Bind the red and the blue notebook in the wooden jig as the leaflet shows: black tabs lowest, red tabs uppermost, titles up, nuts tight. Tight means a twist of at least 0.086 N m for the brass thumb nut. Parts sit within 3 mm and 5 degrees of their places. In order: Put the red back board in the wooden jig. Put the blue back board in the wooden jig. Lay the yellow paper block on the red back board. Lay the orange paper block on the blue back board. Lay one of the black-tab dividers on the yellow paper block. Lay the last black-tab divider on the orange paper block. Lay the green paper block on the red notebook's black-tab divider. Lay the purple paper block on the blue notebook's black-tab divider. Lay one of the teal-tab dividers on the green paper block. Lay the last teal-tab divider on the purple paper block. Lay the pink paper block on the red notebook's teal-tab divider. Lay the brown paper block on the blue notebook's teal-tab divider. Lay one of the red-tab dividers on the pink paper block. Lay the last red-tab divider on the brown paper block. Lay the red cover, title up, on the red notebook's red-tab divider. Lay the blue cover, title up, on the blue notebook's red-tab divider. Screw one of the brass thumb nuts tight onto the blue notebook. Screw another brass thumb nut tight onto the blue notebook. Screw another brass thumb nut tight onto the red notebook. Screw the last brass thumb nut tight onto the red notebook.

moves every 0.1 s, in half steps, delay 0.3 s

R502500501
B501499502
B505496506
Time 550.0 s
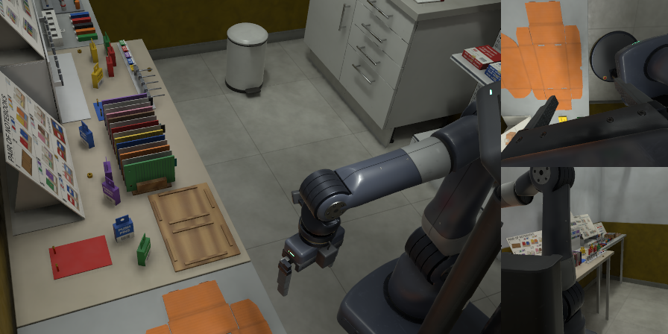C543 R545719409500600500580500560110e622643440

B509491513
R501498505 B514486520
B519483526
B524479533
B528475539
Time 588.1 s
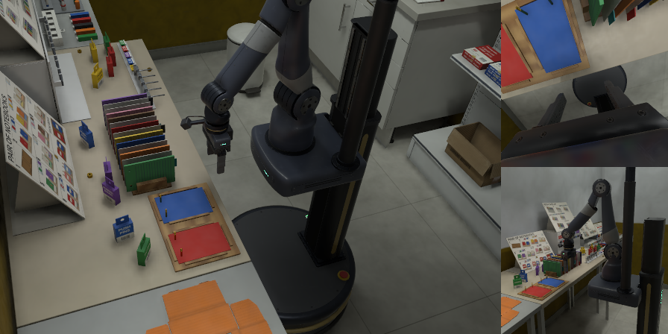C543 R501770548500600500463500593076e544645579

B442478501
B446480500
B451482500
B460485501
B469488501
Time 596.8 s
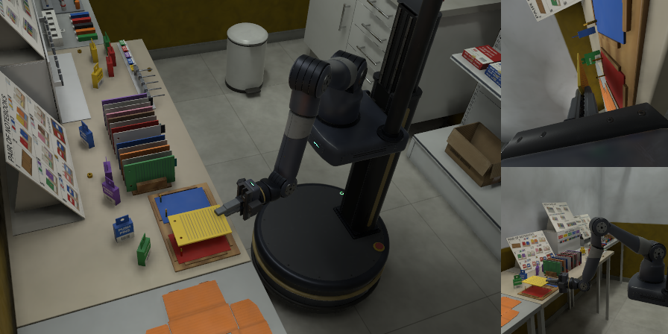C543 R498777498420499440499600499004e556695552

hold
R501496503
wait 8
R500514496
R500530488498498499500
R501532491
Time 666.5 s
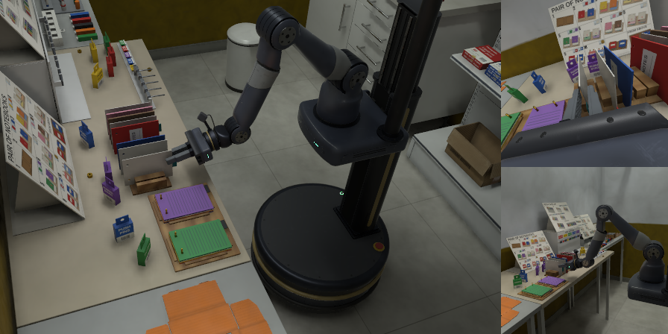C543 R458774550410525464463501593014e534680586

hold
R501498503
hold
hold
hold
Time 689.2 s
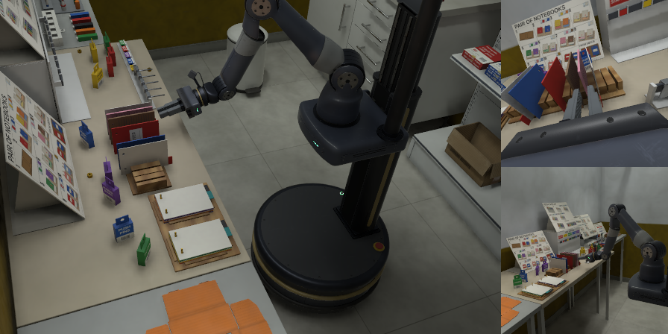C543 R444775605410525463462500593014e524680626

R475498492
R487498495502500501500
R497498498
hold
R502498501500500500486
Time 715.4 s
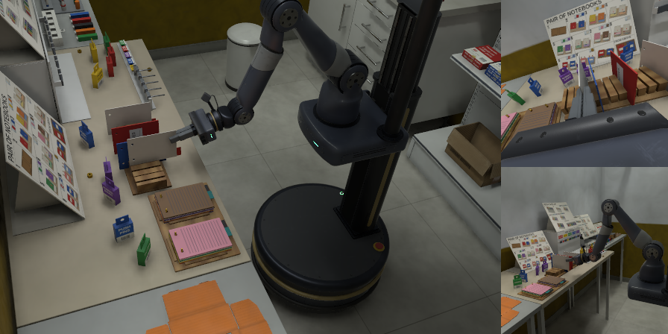C543 R462764565410525464463502593001e539669598

R522492471466500487500
R522492471464500486500
R520492470464500486500
R520494470466498487500
R522494471466498487500
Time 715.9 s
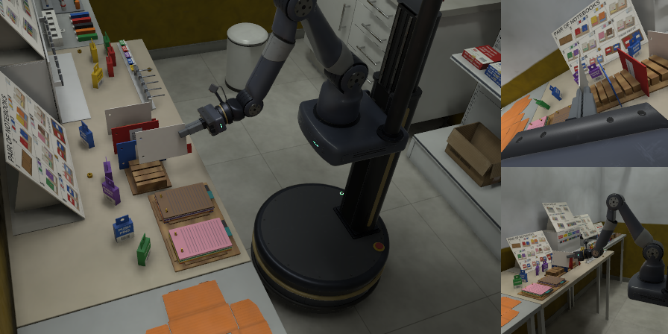C543 R468757559413524457465530589001e546664597

R521492473466500487500
R520492470464500486500
R520492470464500486500
R522494471466500487500
R524496468465500489500
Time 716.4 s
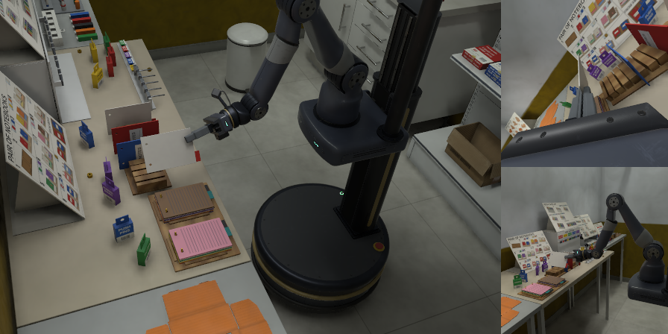C543 R474756551416520449470561573001e547664594

R524502459463500488500
R526508453466500487500
R530518437466500487500
R535528425468500488500
R539538414468498488500
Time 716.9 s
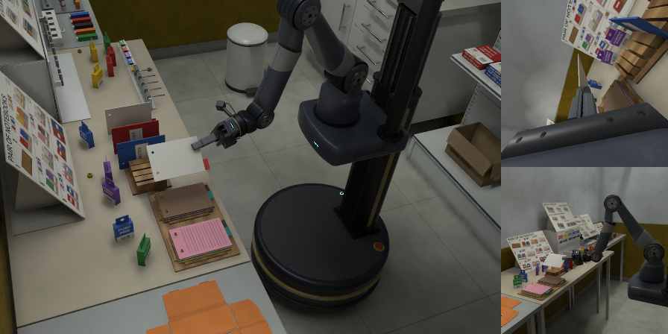C543 R479756541418514444479583551001e547666589

R540542412469498489500
R539544411471500490500
R539544411471500490500
R539542414471500490500
R536538424474500489500
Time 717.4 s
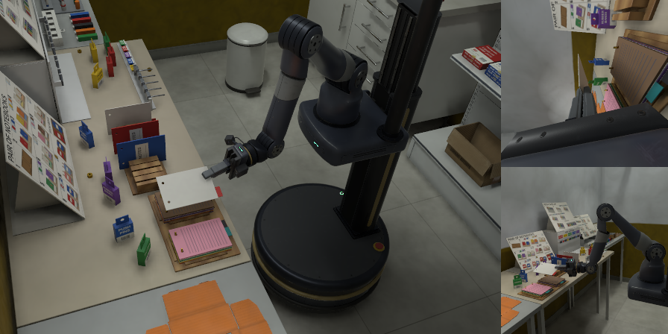C543 R490766517420506441490597522001e550681567

R529530438477500491500
R521520457485500494500
R509510480493498496500
hold
R501498503
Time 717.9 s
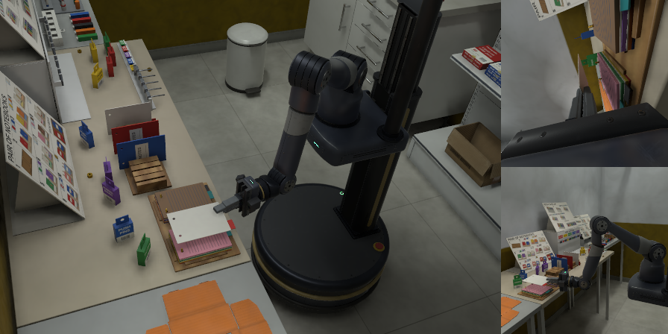C543 R498776499420500441499600501001e556693553

hold
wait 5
R499516502499502502500
R499532502
R502534501
R501524503500500496500
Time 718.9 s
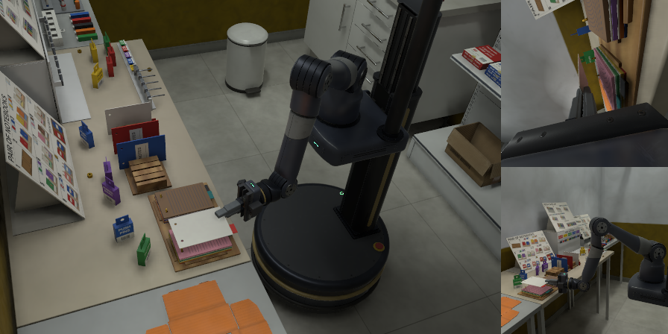C543 R499776497420500440500600500001e557695552

R501512503503500490500
R501502503506500485500
R501496503506500485500
R499492502505500487500
R499494502502500492500
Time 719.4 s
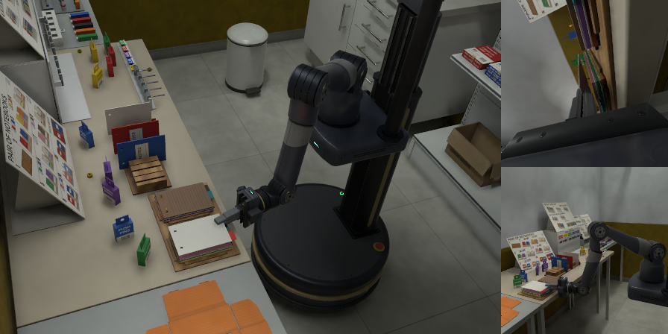C543 R499784497420503441503600501001e556700550

hold
hold
R502498501500500500500
hold
hold
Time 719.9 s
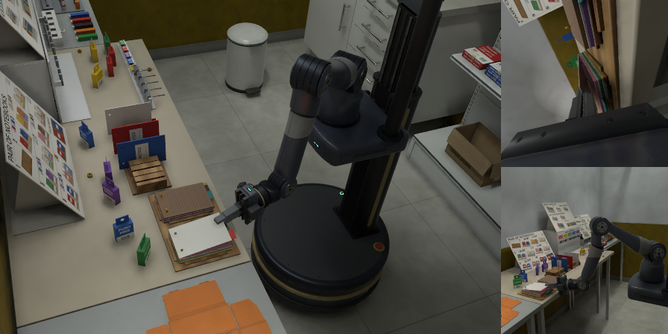C543 R499783497420512441512599504001e557694552

hold
R501498503500500500513
hold
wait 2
R510498506
R527498514
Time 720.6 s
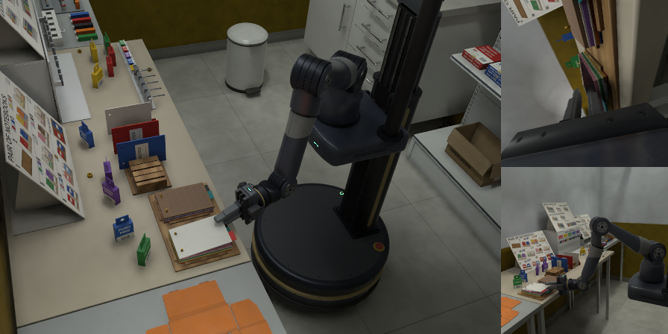C543 R499783497420513441512599505014e557694552

R538494518502500501500
R541488517505500503500
R533476519512500507500
R518462525523498512500
R494460541530498513500
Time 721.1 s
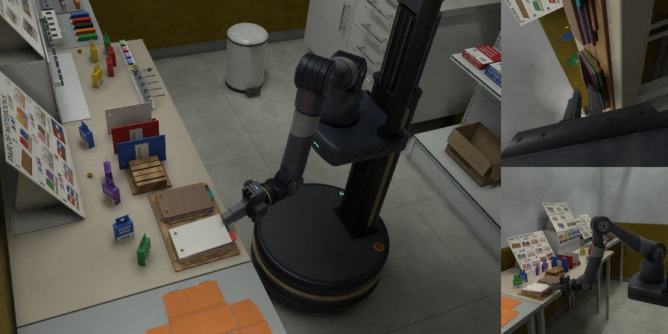C543 R505782499420513441512599506014e559693551

R469476568531498514500
R453492588533498515500
R447498597532498517500
R446498598532496517500
R444500599533496515500
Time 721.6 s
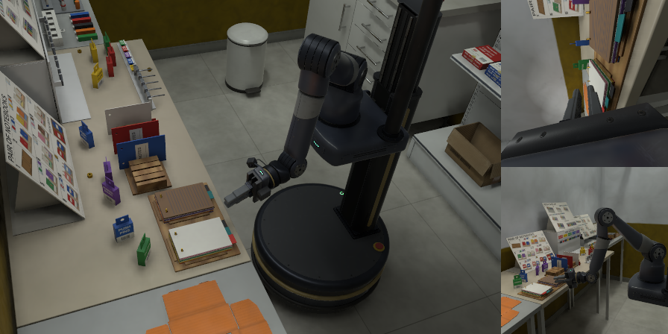C543 R502775514419518444499595532014e558682560

R443498601531498514500
R446498598530498516500
R445498600532498517500
R446500598531498514500
R446498596531498514500
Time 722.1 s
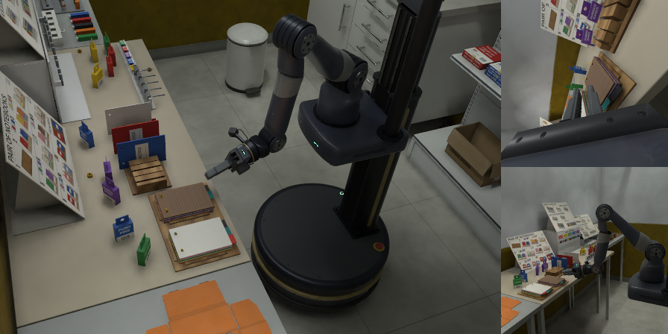C543 R487775540418523448484579559014e542678577

R445498597532498517500
R443498601532498517500
R445498600530498516500
R445498600530498516500
R445498597533500515500
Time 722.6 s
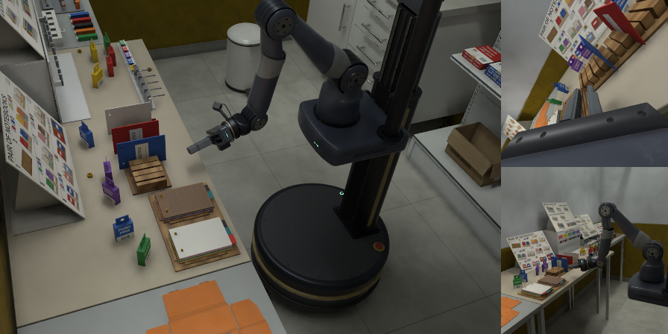C543 R473775564416525453473558577014e533677594

R444498599533500515500
R445498597533498515500
R446498598530498516500
R447496594530498516500
R456498578526498511500
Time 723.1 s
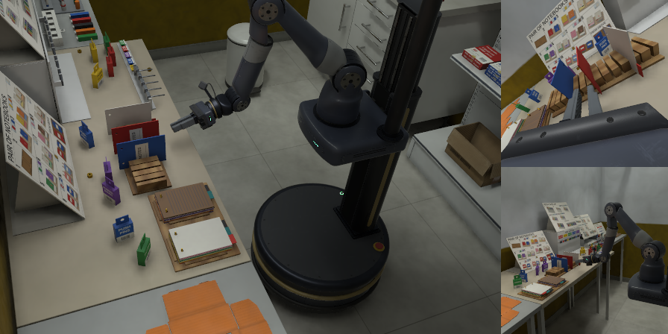C543 R456775593412526459465524591014e526678618

R466498561520500509500
R483498536512500507500
R493498517
hold
hold
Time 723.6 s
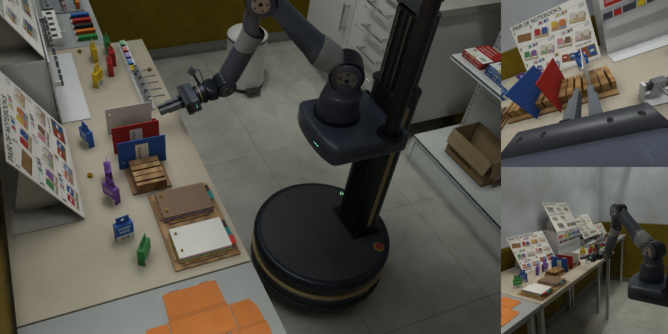C543 R445775612410525463462501593014e524680631

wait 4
R503498499
hold
hold
hold
R489498496
R474498489
R466498487
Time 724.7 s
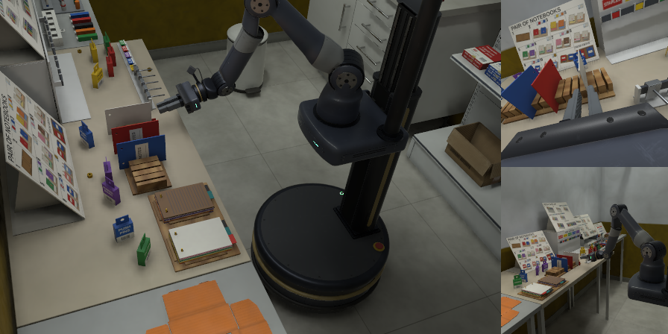C543 R445775612410525464463500593014e524680631

R466498487
R469498489
R476498490
R487498495
hold
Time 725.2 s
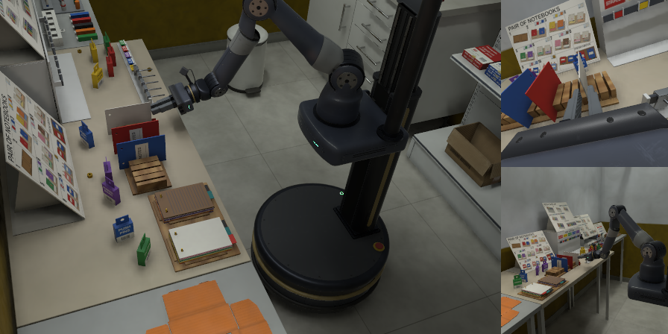C543 R438775610410524463462500593014e523682629

hold
R502498501500500500486
hold
hold
hold
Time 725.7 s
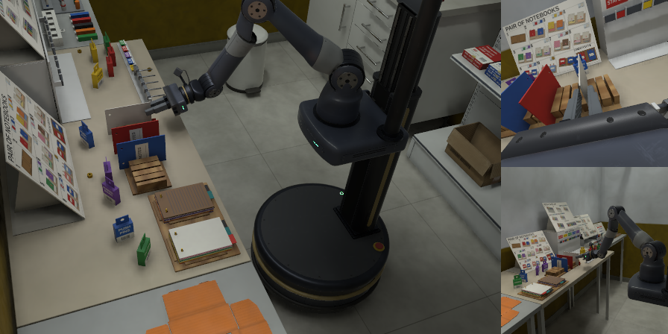C543 R434775608410525464462500593014e522683628

hold
hold
R515484506
R528468512
R534458513
R535454511
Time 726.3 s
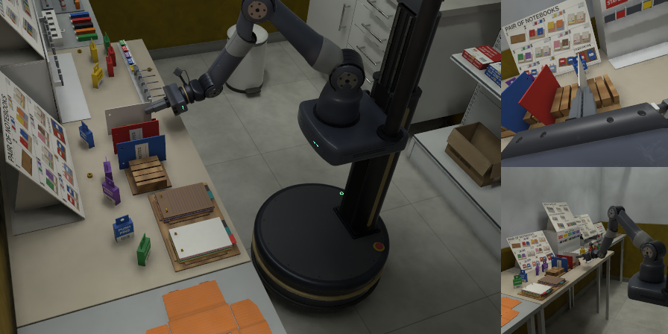C543 R434775608410525464463500593001e522683628

R529440510
R523422509
R517406507
R514404499498500499500
R520426477489500496500
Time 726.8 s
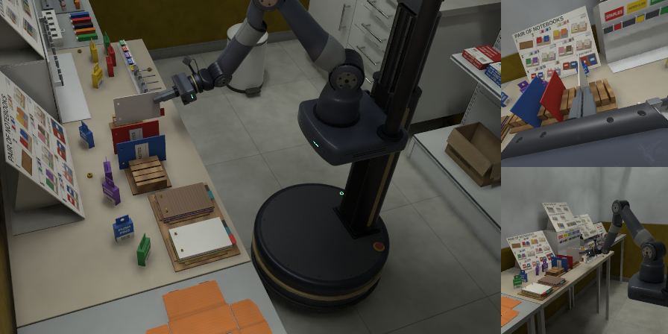C543 R442761611410525464463500593001e534669630

R530462453476500490500
R533486440468500488500
R534500434466500487500
R534504434466500487500
R536506435466500487500
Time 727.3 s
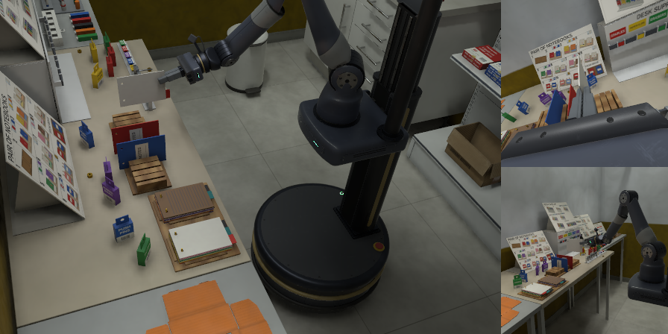C543 R448743605411525461463514592001e548658625

R537506434464498486500
R537506434464498486500
R535504433466500487500
R534504434466500487500
R535504437466500487500
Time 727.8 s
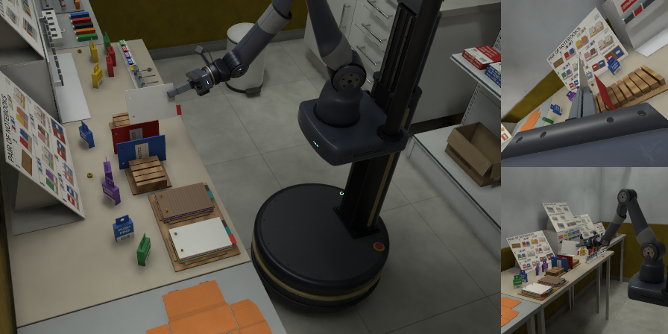C543 R457744589414523454466543584001e549657620

R535506437466500487500
R536506435466500487500
R534508434464498486500
R533514436465498489500
R533522436465500489500
